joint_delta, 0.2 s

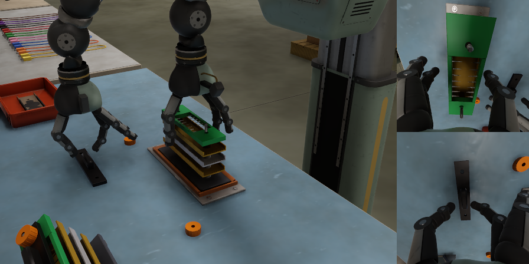R joints 102 4 -128 69 -58 24 -21, 620 -51 53, 1 1 -100, -100 1 -1, 30, tips 0 -24 145, 23 101 131, 0 23 146, -23 101 130. L joints 108 20 -116 118 -66 6 6, 425 69 91, 1 0 -100, 100 -1 1, 90, tips 0 53 150, 23 -75 146, 0 -56 150, -23 -75 145. Torso joints 729. Base. Camera 813 776 488, -44 -78 -45, -87 50 -1

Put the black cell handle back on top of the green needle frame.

R500500500500500500500501t500500500i500502498m500500500r500501499 L500500500500500500500536t500523496i500478487m500482497r500478488 B500500500
